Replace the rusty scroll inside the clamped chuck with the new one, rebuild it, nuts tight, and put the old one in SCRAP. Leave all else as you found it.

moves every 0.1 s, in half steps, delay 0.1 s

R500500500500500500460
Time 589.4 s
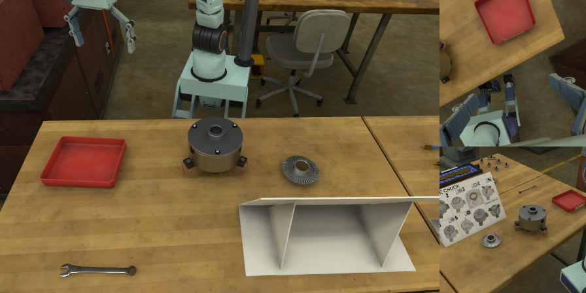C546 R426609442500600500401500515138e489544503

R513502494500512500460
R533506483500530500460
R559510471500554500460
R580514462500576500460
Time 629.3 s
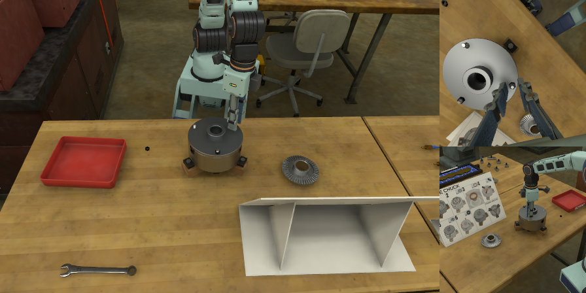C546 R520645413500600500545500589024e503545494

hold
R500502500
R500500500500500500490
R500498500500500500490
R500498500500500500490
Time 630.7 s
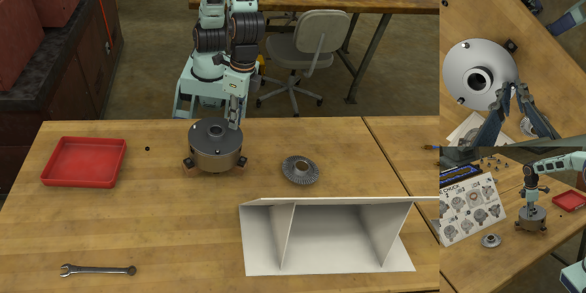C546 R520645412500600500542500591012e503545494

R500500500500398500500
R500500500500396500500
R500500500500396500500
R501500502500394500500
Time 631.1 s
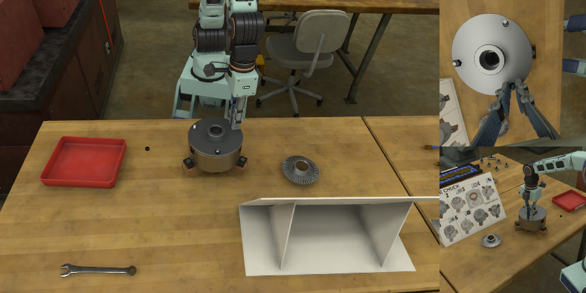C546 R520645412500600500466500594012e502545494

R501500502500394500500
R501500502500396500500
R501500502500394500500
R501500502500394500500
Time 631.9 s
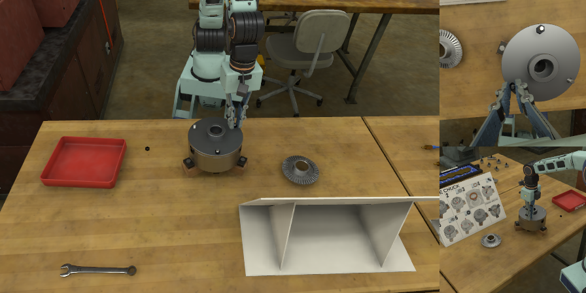C546 R520645412500600500410500456012e501545493

R498500501501396502500
R498500501500394500500
R498500501498396501500
R498500501498396501500
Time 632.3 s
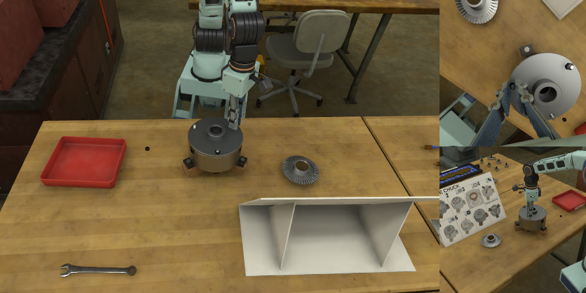C546 R520645412500600500458500409012e500545493

R498500501500394500500
R498500501501396502500
R498500501500394503500
R498500501498394501500
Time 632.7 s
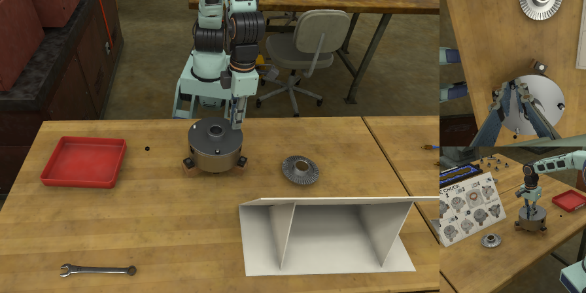C546 R520645412500600500535500406012e499545493

R498500501500396500500
R500500500500396500500
R500500500500396500500
R500500500500402500510
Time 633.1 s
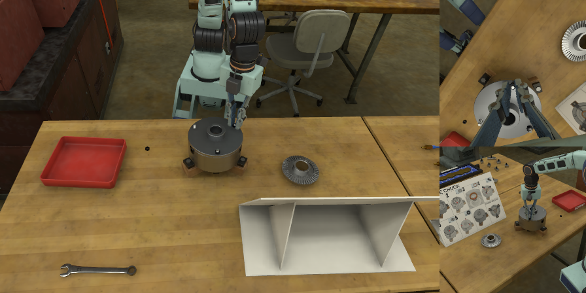C546 R520645412500600500591500459012e499545493

R500500500500438500508
R500500500500474500500
hold
hold
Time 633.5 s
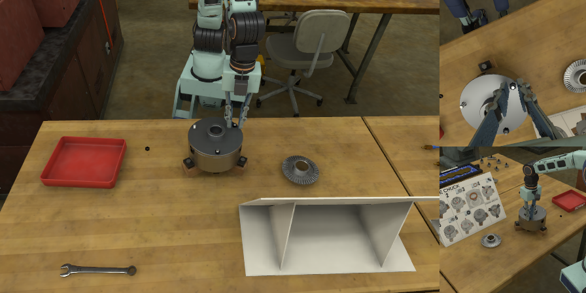C546 R520645413500600500600500497020e498546492

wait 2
R500500500500544500500
R500500500500586500500
R500500500500602500500
R500500500500604500500
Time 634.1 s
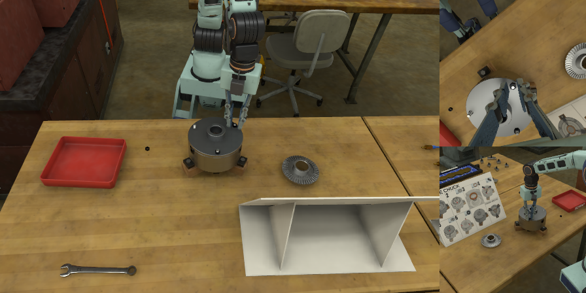C546 R520645413500600500594500466020e498545493

R500500500500606500500
R500500500500604500500
R499500498500604500500
R500500500500604500500
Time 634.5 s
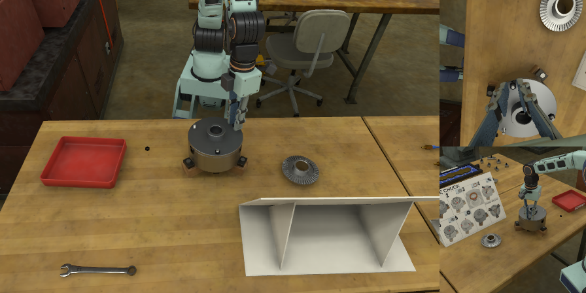C546 R520645413500600500543500410020e499545493

R500500500500606500500
R500500500500604500500
R500500500500604500500
R500500500502604499500
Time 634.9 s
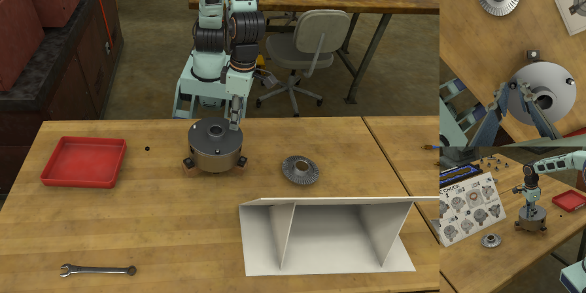C546 R520645412500600500466500406020e500545493

R500500500502604499500
R500500500500604500500
R500500500500604500500
R500500500500604500500
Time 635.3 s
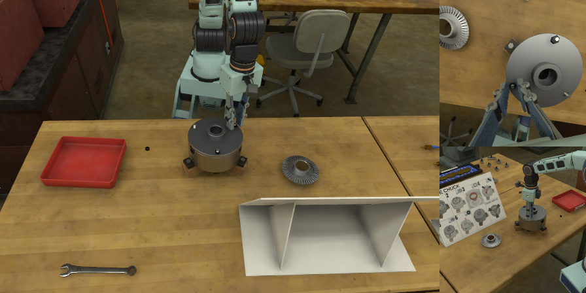C546 R520645412500600500406500466020e501545493

R500500500500604500500
R500500500500604500500
R500500500500602500500
R500500500500602500500
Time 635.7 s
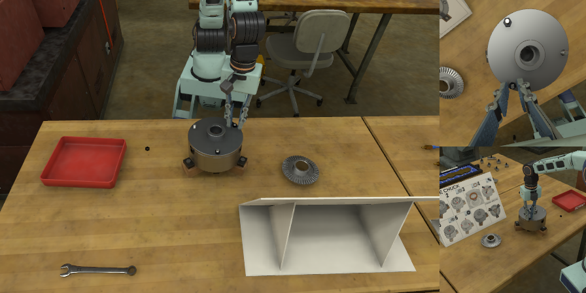C546 R520645412500600500406500534020e501545493

R500500500499604498500
R500500500499606498500
R500500500500604500500
R500500500500604500500
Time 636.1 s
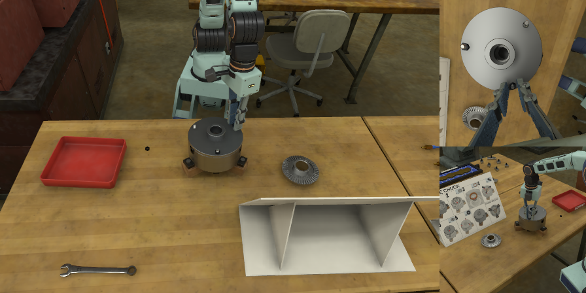C546 R520645412500600500456500590020e502545494

R500500500500604500500
R500500500500606500500
R500500500502606499500
R501500502500596500488
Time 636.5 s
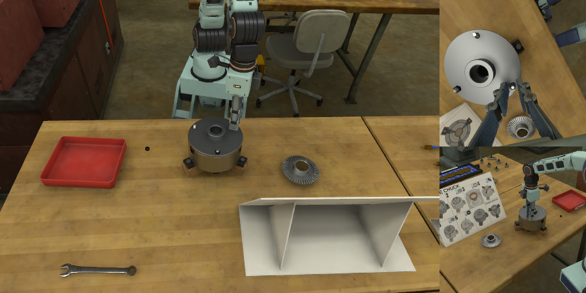C546 R520645412500600500533500594020e503545494

R500500500500556500500
R500500500500510500500
R499500498500458500500
R500500500500416500500
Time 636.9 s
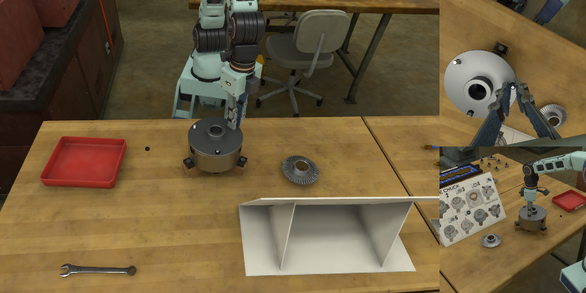C546 R520645412500600500567500575012e503545493

R500500500500398500500
R500500500500396500495
R500500500500396500500
R500500500500396500500
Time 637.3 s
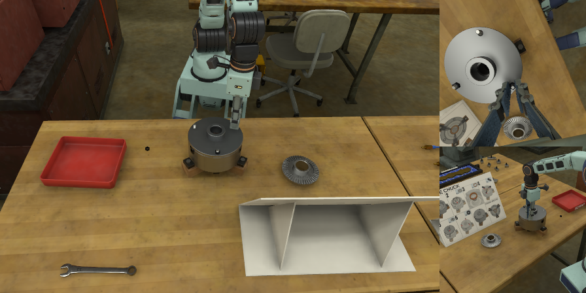C546 R520645412500600500499500600012e502545493

R500500500500396500500
R500500500500398500500
R500500500500396500500
R500500500500398500500
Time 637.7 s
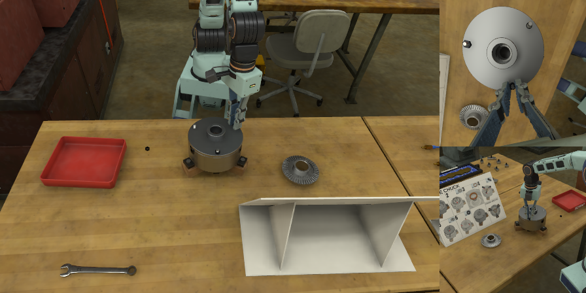C546 R520645412500600500429500570012e501545493

R500500500500396500500
R500500500500396500500
R500500500498396501500
R498500501498396501500
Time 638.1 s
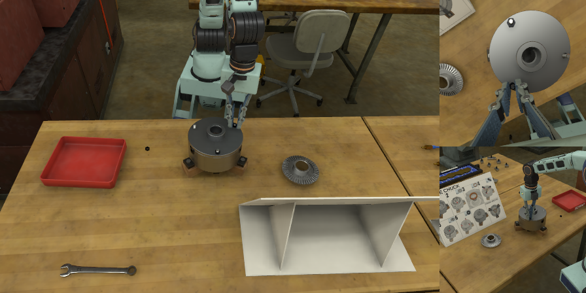C546 R520645412500600500400500510012e501545493

R498500501500398500500
R498500501501396502500
R498500501501396502500
R498500501500396500500
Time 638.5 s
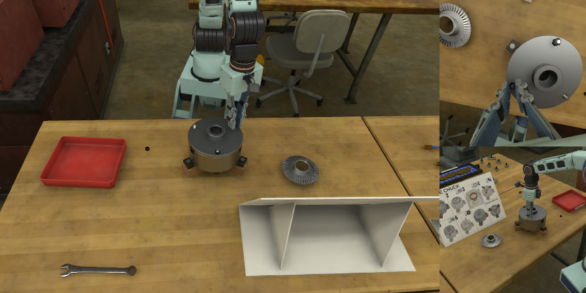C546 R520645412500600500429500430012e500545493

R498500501500396500500
R498500501500396500500
R498500501498398501500
R498500501498398501500
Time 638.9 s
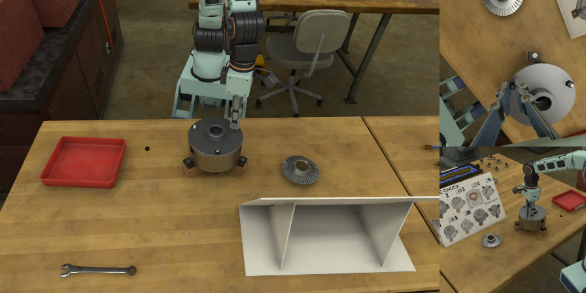C546 R520645412501600500489500401012e499545493

R498500501500394503500
R500500500501396502500
R500500500500396500500
R500500500500396500500
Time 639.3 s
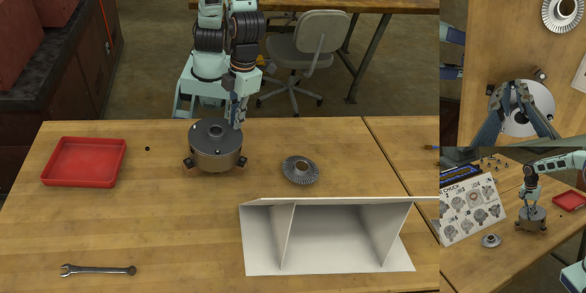C546 R520645412500600500562500422012e499545493

R500500500498398501500
R500500500500404500510
R500500500500438500508
R500500500500474500500
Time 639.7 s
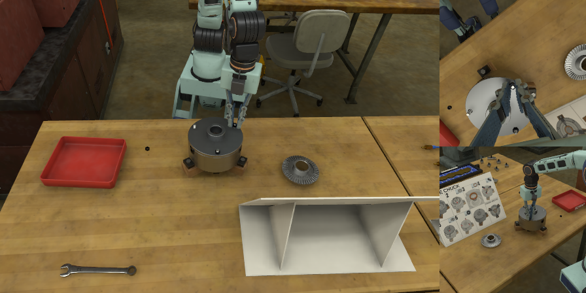C546 R520645412500600500599500485012e498546493

hold
hold
hold
hold
R500500500500546500500
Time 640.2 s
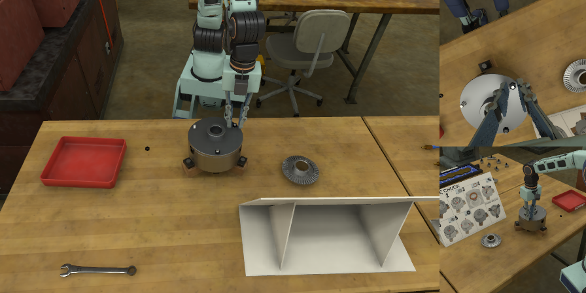C546 R520645412500600500600500497020e498546493

R500500500500592500500
R500500500500610500500
R500500500500610500500
R500500500500610500500
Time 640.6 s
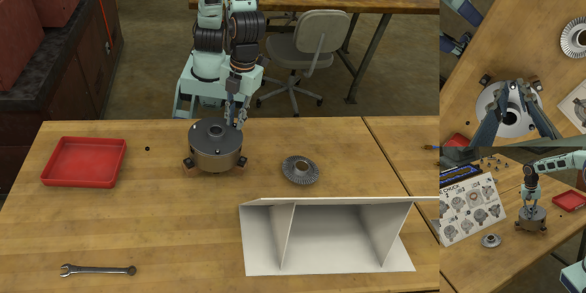C546 R520645412500600500571500430020e499545493

R500500500500610500500
R500500500500610500500
R500500500500610500500
R500500500500610500500
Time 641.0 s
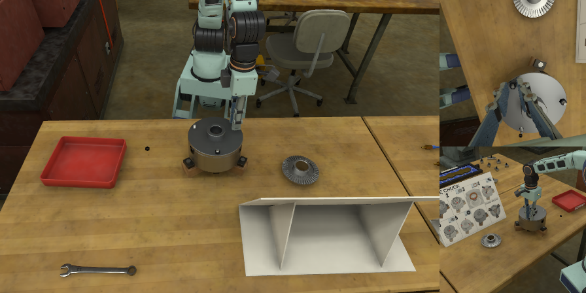C546 R520645412500600500497500400020e499545493

R500500500500610500500
R500500500500610500500
R500500500500608500500
R500500500499608498500
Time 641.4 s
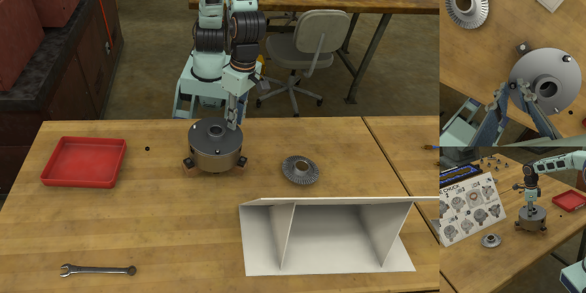C546 R520645412499600500431500427020e500545493

R500500500499610498500
R500500500502610499500
R500500500502612499500
R500500500500610500500
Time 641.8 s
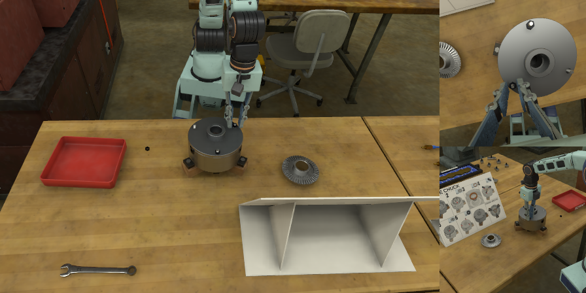C546 R520645412500600500401500512020e501545493

R500500500500610500500
R500500500500610500500
R500500500500610500500
R500500500500608500500
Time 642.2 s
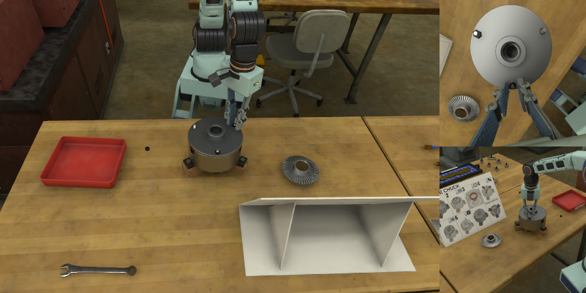C546 R520645412500600500441500581020e502545493

R500500500499610498500
R500500500499610498500
R500500500500610500500
R500500500500610500500
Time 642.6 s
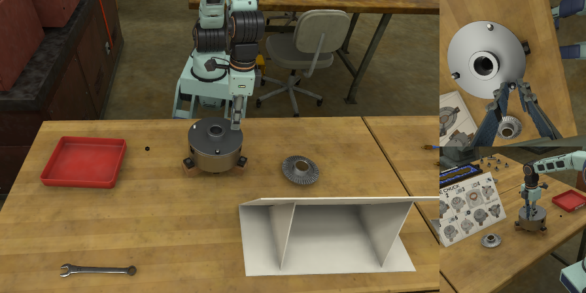C546 R520645412500600500510500600020e502545494

R500500500500602500488
R500500500500562500500
R500500500500510500500
R500500500500456500500
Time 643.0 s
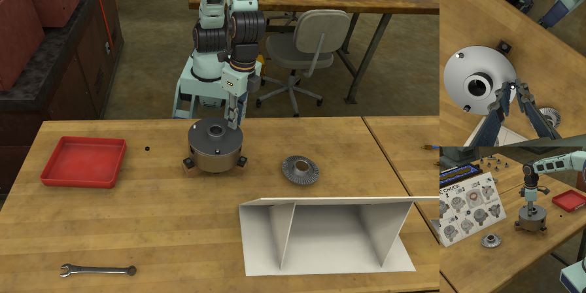C546 R520645412500600500561500579013e503545494

R500500500500412500500
R500500500500394500495
R500500500500390500500
R500500500500392500500
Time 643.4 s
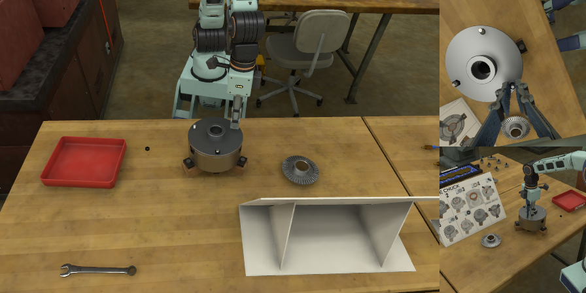C546 R520645412500600500493500600012e502545494

R500500500500390500500
R500500500500392500500
R500500500500390500500
R500500500498390501500
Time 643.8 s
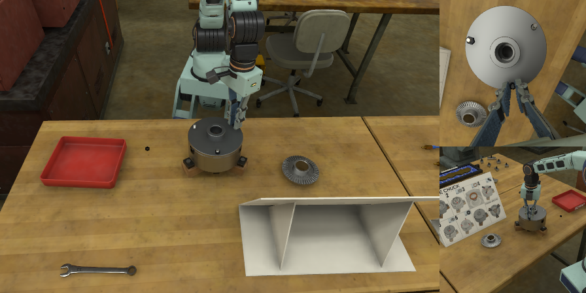C546 R520645412500600500422500563012e501545493

R500500500498390501500
R500500500500392500500
R500500500501392502500
R500500500500392500500
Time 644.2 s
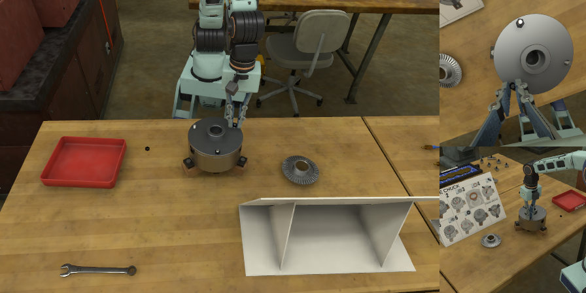C546 R520644412500600500401500486012e501545493

R500500500500392500500
R500500500498390501500
R500500500498390501500
R500500500500390500500
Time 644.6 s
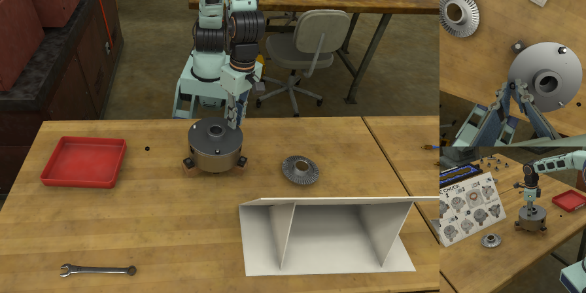C546 R520644412500600500434500425012e500545493

R500500500501390502500
R500500500498392501500
R500500500500390500500
R500500500500392500500
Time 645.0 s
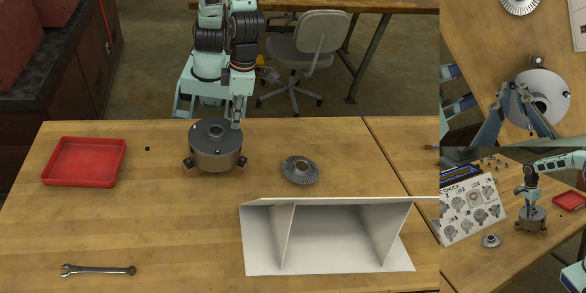C546 R520644412500600500521500402012e499545493

R500500500500390500500
R500500500498390501500
R500500500498390501500
R500500500500390500500
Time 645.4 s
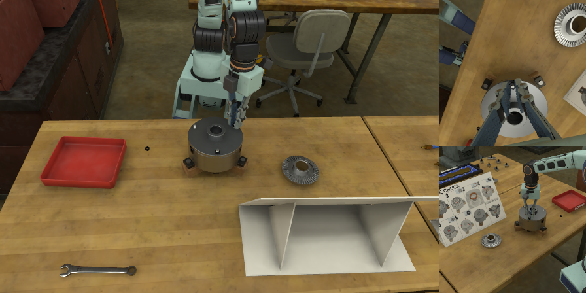C546 R520644412500600500580500440012e498545493

R500500500500398500510
R500500500500434500508
R500500500500474500500
R500500500500494500500
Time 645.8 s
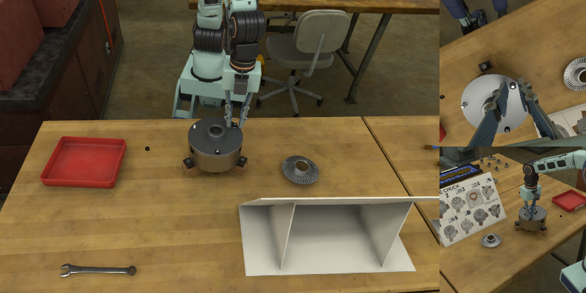C546 R520644412500600500600500496022e498545493

hold
hold
hold
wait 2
R500500500500544500500
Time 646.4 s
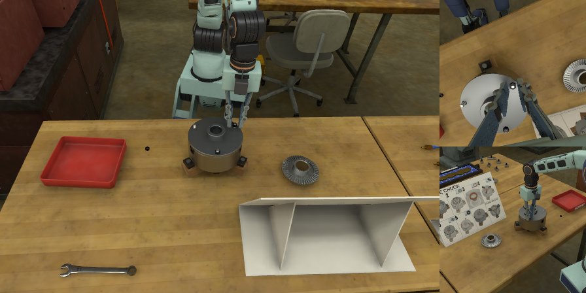C546 R520644412500600500600500497020e498545493

R500500500500588500500
R500500500500602500500
R500500500500606500500
R500500500500606500500
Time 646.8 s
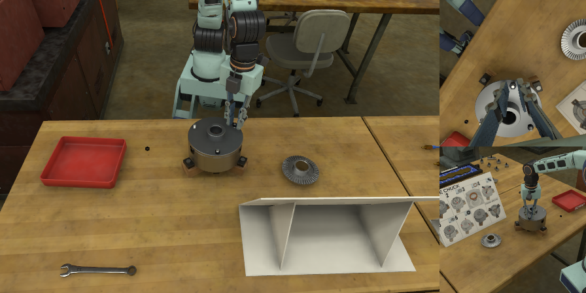C546 R520644412500600500580500440020e498545493

R500500500500604500500
R500500500500604500500
R500500500500604500500
R500500500500604500500
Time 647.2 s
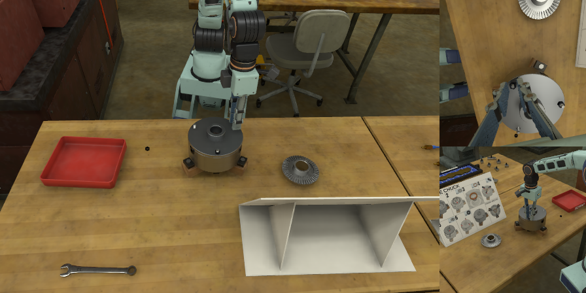C546 R520644412500600500514500401020e499545493

R500500500500606500500
R500500500500604500500
R500500500500604500500
R500500500499606498500
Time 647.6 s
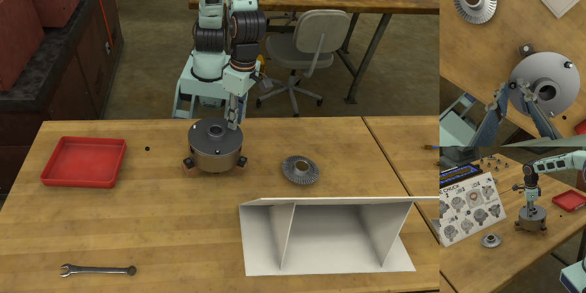C546 R520644412500600500440500420020e500545493

R500500500499604498500
R500500500502604499500
R500500500502604499500
R500500500500604500500
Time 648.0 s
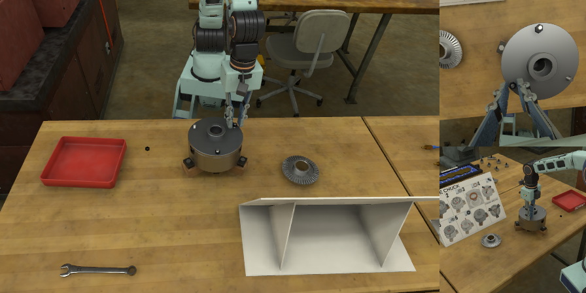C546 R520644412500600500401500486020e500545493

R500500500500604500500
R500500500500604500500
R500500500500604500500
R500500500500604500500
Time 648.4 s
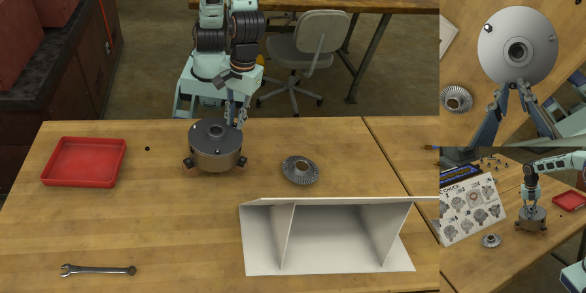C546 R520644412500600500420500561020e501545493

R500500500500604500500
R500500500500604500500
R500500500499604498500
R500500500499604498500
